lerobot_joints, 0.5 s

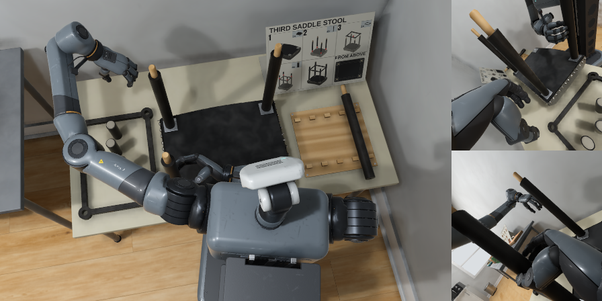R joints 6 18 -77 124 21 -18 80, 209 261 308, -53 85 -1, 85 53 1, 36, tips 16 20 124, 26 73 125, 6 73 125, -15 73 121. L joints 42 82 -35 56 -64 101 76, 507 491 348, 0 11 -99, 0 99 11, 51, tips 17 -13 124, 27 -80 125, 6 -81 125, -16 -81 121. Torso joints 475. Base. Camera -149 85 1550, 34 3 -94, 8 -100 0
{"right_j1.pos": 6.4, "right_j2.pos": 18.1, "right_j3.pos": -76.5, "right_j4.pos": 123.8, "right_j5.pos": 20.6, "right_j6.pos": -17.6, "right_j7.pos": 79.6, "right_grip.pos": 38, "right_thumb_x.pos": 16.5, "right_thumb_y.pos": 20.1, "right_thumb_z.pos": 123.7, "right_index_x.pos": 25.9, "right_index_y.pos": 72.9, "right_index_z.pos": 125.1, "right_middle_x.pos": 5.6, "right_middle_y.pos": 73.1, "right_middle_z.pos": 124.8, "right_ring_x.pos": -14.9, "right_ring_y.pos": 73.1, "right_ring_z.pos": 121.4, "left_j1.pos": 41.7, "left_j2.pos": 82.3, "left_j3.pos": -35.2, "left_j4.pos": 55.9, "left_j5.pos": -64.2, "left_j6.pos": 101.0, "left_j7.pos": 75.6, "left_grip.pos": 53, "left_thumb_x.pos": 16.7, "left_thumb_y.pos": -13.0, "left_thumb_z.pos": 123.6, "left_index_x.pos": 26.6, "left_index_y.pos": -80.4, "left_index_z.pos": 124.8, "left_middle_x.pos": 5.6, "left_middle_y.pos": -80.7, "left_middle_z.pos": 125.1, "left_ring_x.pos": -15.6, "left_ring_y.pos": -81.0, "left_ring_z.pos": 121.2, "t1.pos": 474.5, "forward.pos": 0.0, "left.pos": 0.0, "turn_left.pos": 0.0}

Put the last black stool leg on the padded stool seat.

{"right_j1.pos": 34.8, "right_j2.pos": 48.8, "right_j3.pos": -83.8, "right_j4.pos": 130.4, "right_j5.pos": 34.2, "right_j6.pos": 2.2, "right_j7.pos": 75.0, "right_grip.pos": 50, "right_thumb_x.pos": 16.4, "right_thumb_y.pos": 14.5, "right_thumb_z.pos": 123.7, "right_index_x.pos": 26.1, "right_index_y.pos": 78.6, "right_index_z.pos": 125.1, "right_middle_x.pos": 5.6, "right_middle_y.pos": 78.7, "right_middle_z.pos": 124.9, "right_ring_x.pos": -15.2, "right_ring_y.pos": 79.2, "right_ring_z.pos": 121.5, "left_j1.pos": 41.6, "left_j2.pos": 82.4, "left_j3.pos": -35.1, "left_j4.pos": 56.0, "left_j5.pos": -64.1, "left_j6.pos": 101.0, "left_j7.pos": 75.6, "left_grip.pos": 53, "left_thumb_x.pos": 16.6, "left_thumb_y.pos": -12.8, "left_thumb_z.pos": 123.6, "left_index_x.pos": 27.1, "left_index_y.pos": -80.6, "left_index_z.pos": 124.8, "left_middle_x.pos": 5.6, "left_middle_y.pos": -80.8, "left_middle_z.pos": 125.1, "left_ring_x.pos": -15.2, "left_ring_y.pos": -81.2, "left_ring_z.pos": 121.3, "t1.pos": 474.4, "forward.pos": 0.0, "left.pos": 0.0, "turn_left.pos": 0.0}
